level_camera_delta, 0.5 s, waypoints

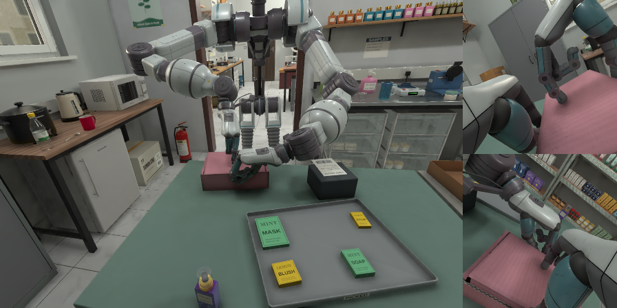R -16 381 760, 0 100 1, -4 1 -100, 54, tips 21 5 153, 21 103 154, 9 55 88. L -8 425 652, -50 86 10, 86 48 15, 0, tips 20 -49 152, 25 -66 155, 9 -54 86. Base. Camera 479, -3 45 89, 100 7 0

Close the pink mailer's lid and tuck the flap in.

R498511499507500500491t500509500i501497501m500500505 L500500498500499500500t502497499i500503499m500500500
